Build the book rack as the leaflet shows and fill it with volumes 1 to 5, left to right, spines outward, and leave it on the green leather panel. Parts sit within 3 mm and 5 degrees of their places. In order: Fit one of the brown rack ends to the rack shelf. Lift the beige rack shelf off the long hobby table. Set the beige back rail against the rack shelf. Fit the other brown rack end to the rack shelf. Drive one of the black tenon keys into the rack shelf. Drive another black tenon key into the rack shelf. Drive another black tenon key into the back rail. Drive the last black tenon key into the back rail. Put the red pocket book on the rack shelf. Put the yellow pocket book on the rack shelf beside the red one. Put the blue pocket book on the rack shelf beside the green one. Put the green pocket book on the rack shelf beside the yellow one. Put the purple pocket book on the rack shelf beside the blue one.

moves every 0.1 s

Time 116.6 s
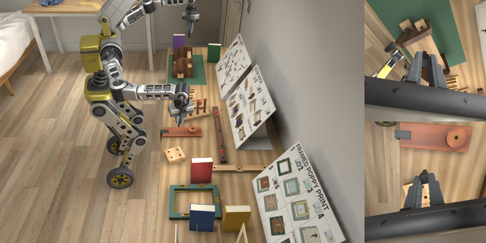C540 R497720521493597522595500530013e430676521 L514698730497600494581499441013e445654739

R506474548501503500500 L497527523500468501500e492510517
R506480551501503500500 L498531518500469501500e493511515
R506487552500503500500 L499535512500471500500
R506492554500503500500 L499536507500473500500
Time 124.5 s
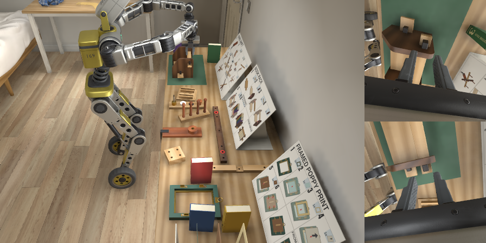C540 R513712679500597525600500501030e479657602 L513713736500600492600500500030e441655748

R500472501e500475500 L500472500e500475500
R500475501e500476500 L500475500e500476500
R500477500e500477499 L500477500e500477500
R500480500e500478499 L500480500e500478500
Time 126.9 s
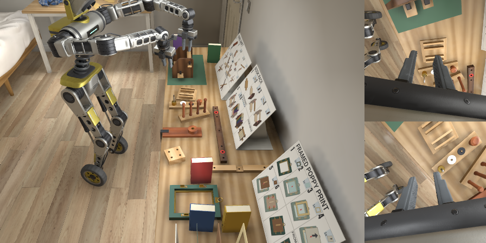C540 R478697611512597521587500450030e413642563 L506698660496600494587500450030e451640708

R501500502 B480501456
L501500502 B486500468
R501501501500500500500 B492500482
R501501501 B499500493
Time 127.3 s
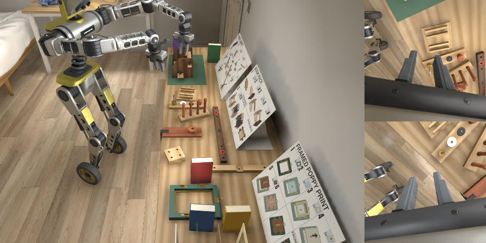C540 R470697603514597520582500443030e398642559 L502698650496600494582500443030e450640701

R501500501 L500500501 B507500492
L501501501 B515500483
L501501498 B523500472
B531499462
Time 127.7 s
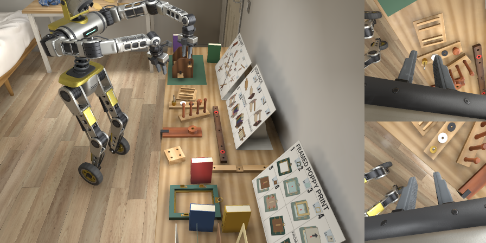C540 R474697593516597519579500438030e399642555 L508697637495600494579500438030e458640694

R500501498 B538498452
B545497444
L500501498 B551497437
R500500499 B556497431
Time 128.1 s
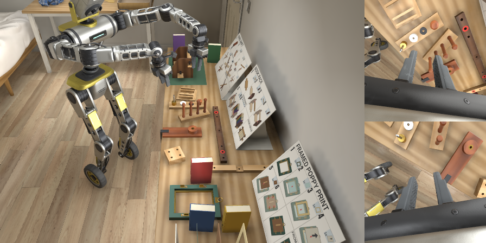C540 R480697562519597516567500426030e400642538 L521698599494600495567500426030e480640666

B560496426
B563495422
B565495419
L499499499 B566495418
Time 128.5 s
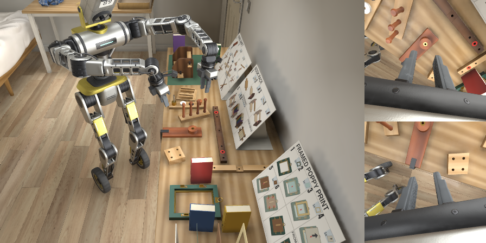C540 R479697519522597512548500412030e396642515 L529698546493600497548500412030e503640621

B566495418
B565495419
B563495422
L500500500 B559496426
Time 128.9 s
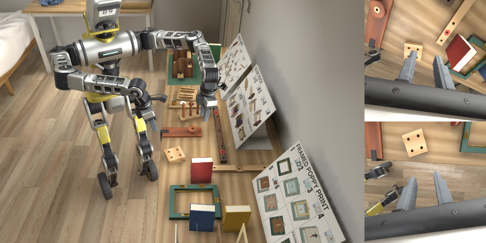C540 R469697476524597506526500403030e387642492 L523698491493600498526500403030e516640569

B555497432
B550497438
B544497445
B538498453
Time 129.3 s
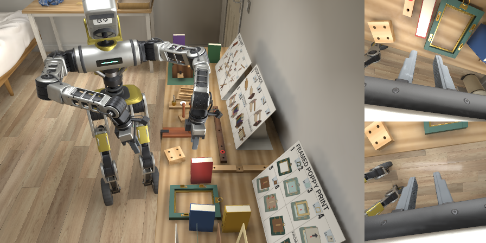C540 R454698447525597502508500400030e375642476 L510698451493600500508500400030e517640528

R500499501 L500499502 B531499462
B523500472
R501500501 B514500482
R501499502 L501499502
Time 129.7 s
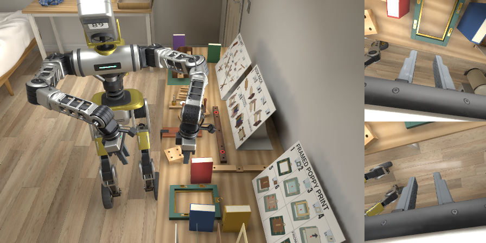C540 R447698435525597500501500400030e370642469 L503698436493600500501500400030e515640508

hold
R501499501
hold
hold
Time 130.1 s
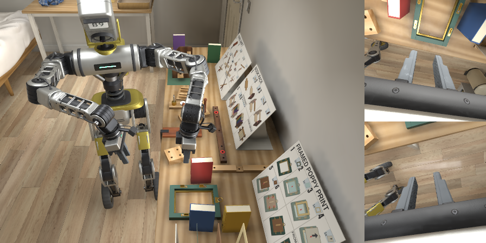C540 R447697436525597500501500400030e370642469 L503698437492600500501500400030e515640508

hold
hold
L502503503500495500540
L504506506500488500540
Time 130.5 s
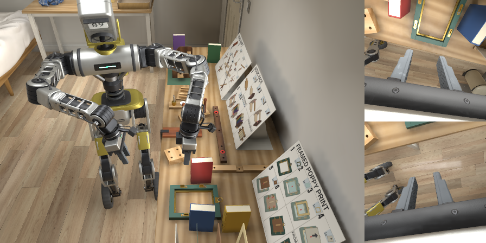C540 R447697436525597500501500400030e370642469 L504698437493600500506500400059e516640509

L508509509501480499540
L511511512501474499540
L512514515501470499500
L513516516501467499500e514500515
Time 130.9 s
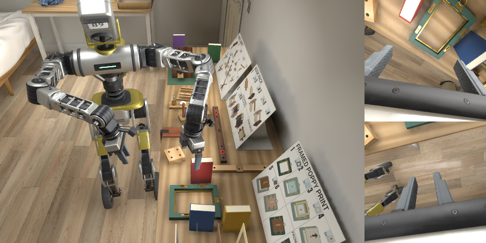C540 R447697436525597500501500400030e370642469 L508703442494600499538501408110e521641514

L513516517502465499500e511497513
L513516517502465499500
L513516517502465498500
L514516517501465498500
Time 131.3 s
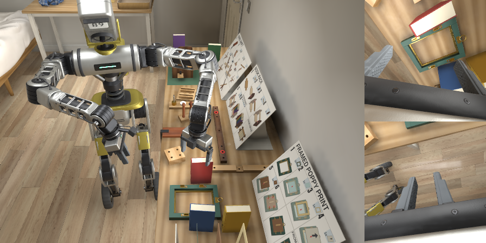C540 R447697436525597500501500400030e370642469 L514711450498600499582501443110e526641520

L514516517501465499500
L513516516501465499500e508502511
L512515516502468499500e506500509
L510513514501472499500e507504510
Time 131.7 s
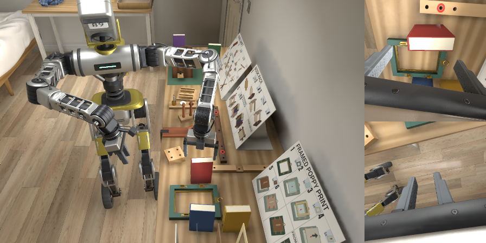C540 R447697436525597500501500400030e370642469 L519717457500600500599500488110e530642525

L508510510501479499500e507509510
L505507507501486499500
L503503503501492500500
L501501501500497500500
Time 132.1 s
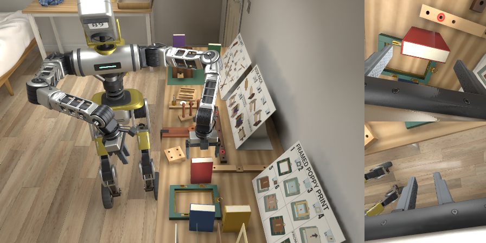C540 R447697436525597500501500400030e370642469 L521720459500600501600500507110e532644527

hold
hold
L500507500500501500500
L499515500
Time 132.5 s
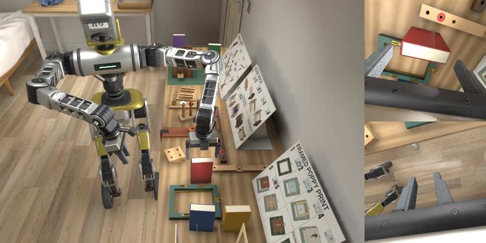C540 R447697436525597500501500400030e370642469 L521722459500600500600499507110e532645527

L499521501500501501500
L500523500
L501521500500501500500
L500517500
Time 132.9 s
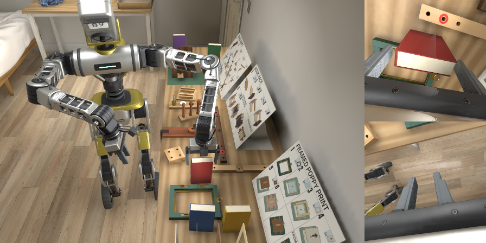C540 R447697436525597500501500400030e370642469 L521731459500600501600500505110e532649526

L500509500
L500503500
hold
L500500500500500500471
hold
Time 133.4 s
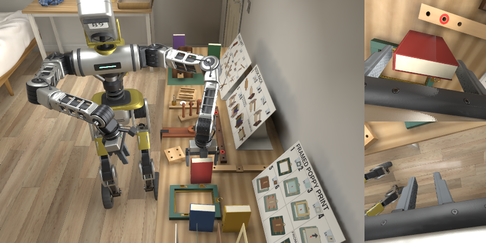C540 R447697436525597500501500400030e370642469 L521732459500600500600500505103e531650525

hold
hold
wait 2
L501490501500501500500
L503480502500502500500
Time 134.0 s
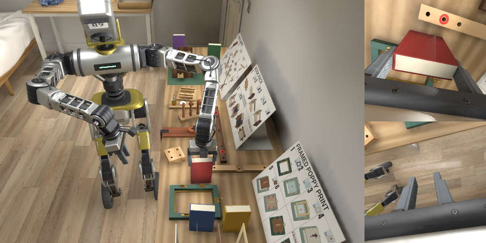C540 R447697436525597500501500400030e370642469 L521731460500600501600500505094e532650526

L509468504499508500500e505485512
L516462507499514500500
L524460510500519500500
L528463513500523500500
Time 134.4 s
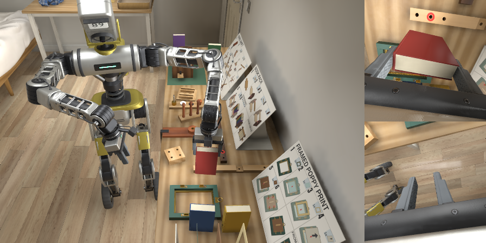C540 R447697436525597500501500400030e370642469 L526719462500600500600500491094e534644532

L529464513500524500500
L529464513500524500500
L529463513500524500500
L529464514500524500500
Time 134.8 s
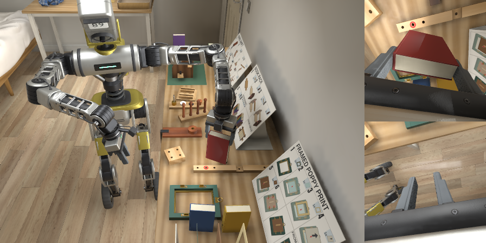C540 R447697436525597500501500400030e370642469 L540701468499600500588500453094e537642540

L529464513500524500500
L529465513500524500500e500490509
L527466513500523500500
L525468512500521500500
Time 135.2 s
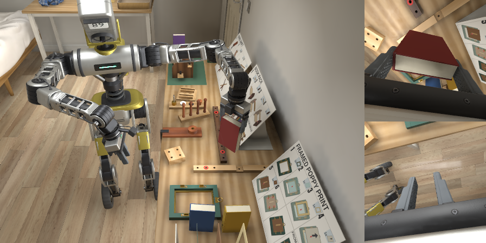C540 R447697436525597500501500400030e370642469 L552687474499600500567501426094e538639544

L520475509500517499500
L513483506500512499500
L506491503500506500500
hold
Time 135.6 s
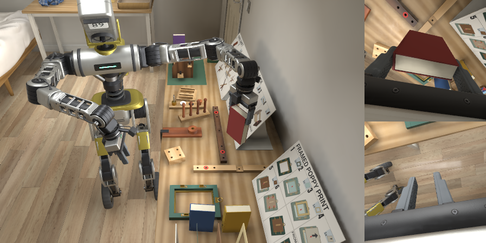C540 R447697436525597500501500400030e370642469 L558679477499600500552500415094e537637544

hold
hold
hold
B496500505
L500499500 B491500513
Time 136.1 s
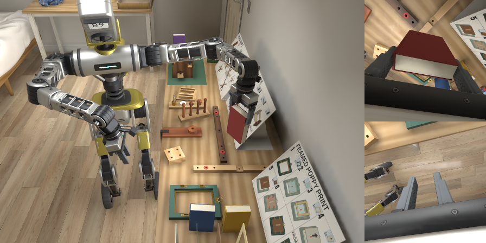C540 R448698436525597501502500400030e370642469 L559679479499600501553501415094e537637545

B484500523
R501499502 L501498502499500500500 B478499532
L501499502 B471499540
B466498548
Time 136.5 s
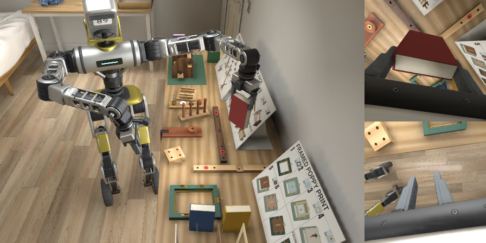C540 R459698451525597503512500401030e377642475 L565679504499600500561500421094e536637565

R500499501 B460498556
B456498563
R500499501 L499498502 B452497569
B449496574
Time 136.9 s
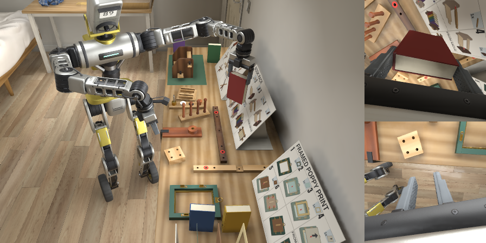C540 R474697481523597508531500405030e389642488 L568679554499600499575500434094e529637606

B446496578
R499500501 B444496580
R500500501 L500499501 B442496582
B442496583
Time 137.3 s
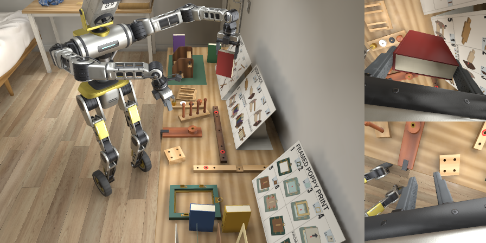C540 R485698522521597513553500415030e400642508 L559679615499600499589500454094e509637655

B442495583
B443495582
B445496579
B448497575
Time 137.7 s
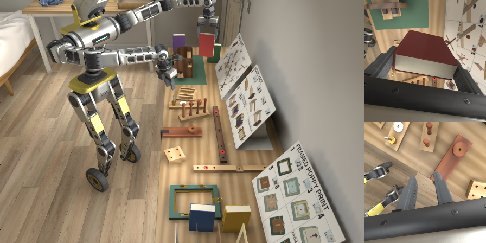C540 R486697559518597517569500428030e407642530 L538679665500600499596500474094e476638700

B451497570
L500499498 B455497565
B459497559
R500500498 B464498551
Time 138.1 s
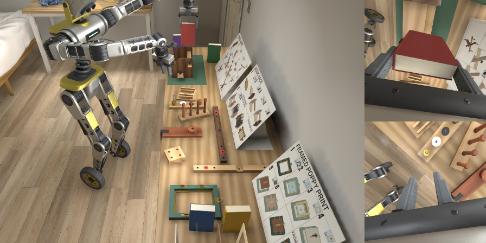C540 R480697592514597520582500443030e408642549 L511679707500600499600500493094e443637729

B470499543
L501499498 B476499535
B482500526
B489500516
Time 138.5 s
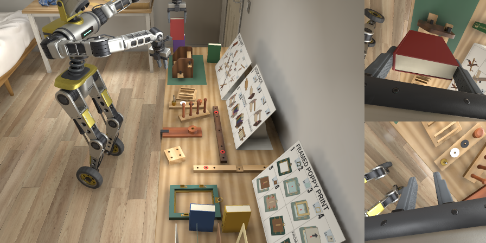C540 R473697611512597522588500453030e407642559 L491679728500600499600500504094e422637741

R500500498 L501499498 B495500507
hold
hold
hold
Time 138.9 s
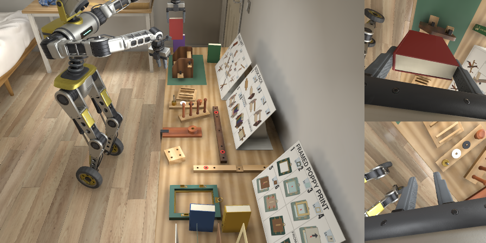C540 R473697611512597522588500453030e406642559 L490679729500600499600500505094e420637743

hold
hold
hold
L502504498500501500500
L505510496
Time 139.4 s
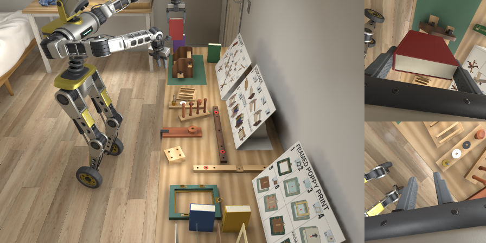C540 R473697612512597522588500453030e406642559 L490680729500600499600500504094e421638742

L509517494501502500500
L510519493501503500500
L509517494501502500500
L506512495501501500500
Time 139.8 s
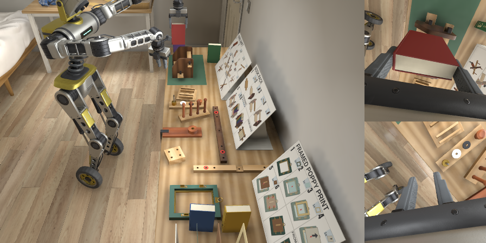C540 R473697612512597522588500453030e406642559 L494688726499600501600500501094e424639740

L503506497
hold
hold
hold
L500499492500501499500
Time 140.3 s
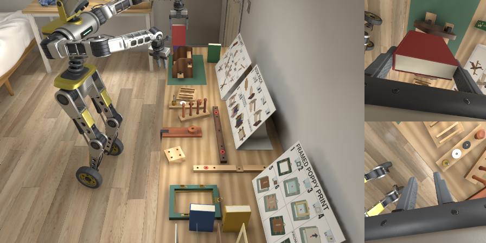C540 R473697612512597522588500453030e406642559 L495689725500600501600500501094e424640739

L501503485
L501515486
L500529492499500500500
L500536498e501510502
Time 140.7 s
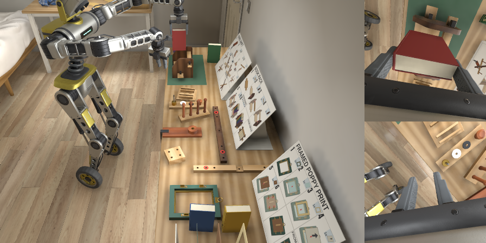C540 R473697611512597522588500453030e406642559 L495696720501600501600499500094e425642739

L500536502e501508501
L501532503
L502529505
L503525506
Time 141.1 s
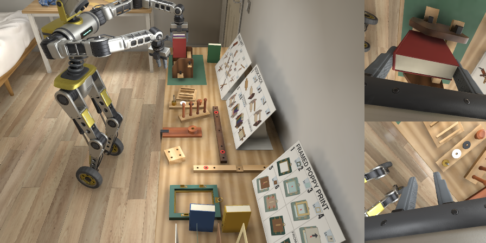C540 R473697612512597522588500453030e406642559 L496712722500600500600500500094e426646739

L503524505
L502520504
L501516502
L500512502
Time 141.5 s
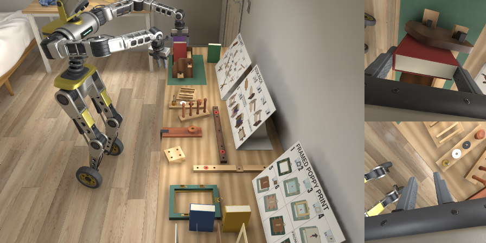C540 R473697612512597522588500453030e406642559 L497720724500600500600500500094e427650738

L500510501
L500505501
L500502500500500500516
hold
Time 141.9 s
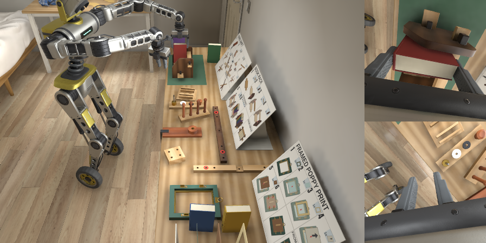C540 R473697612512597522588500453030e406642559 L497722724501600500600499500109e427651738

hold
hold
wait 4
L500491500
L500480500
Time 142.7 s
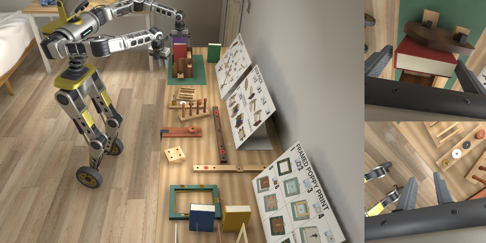C540 R473697612512597522588500453030e406642559 L497720724500600500600500500110e427651738

L498467498500497500500
L494461496500492500500e494483505
L486465493500480500500
L478474490500470500500
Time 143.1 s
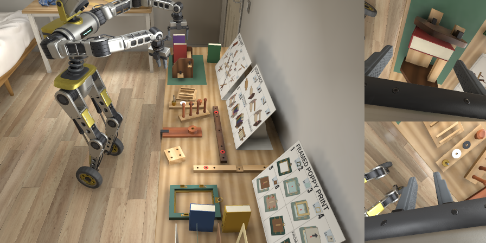C540 R473697612512597522588500453030e406642559 L494707722501600500599499514110e424645741

L475481489500467501500
L477484489500469501500
L483488492500476501500
L489492494500484500500
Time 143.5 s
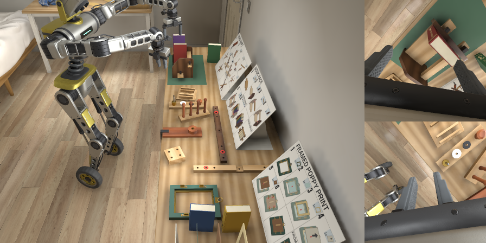C540 R473697612512597522588500453030e406642559 L484700718500600501584500555110e418644746

L494496497500492500500
hold
hold
hold
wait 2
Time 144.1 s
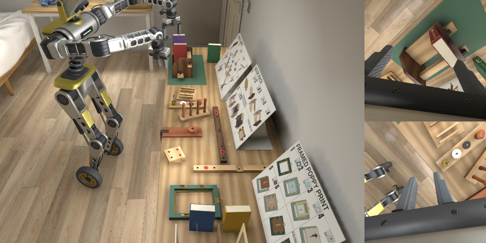C540 R473697612512597522588500453030e406642559 L483699717500600501580500560110e417644747

B503500496
B508500488
B514500479
L502500498 B519499471
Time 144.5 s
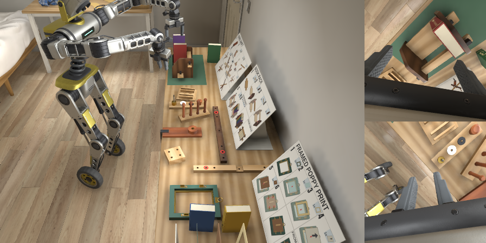C540 R475697605513597521586500450030e407642557 L490699710500600501582500557110e423644744

B525499463
R500500498 B530499455
B534499447
B538498441
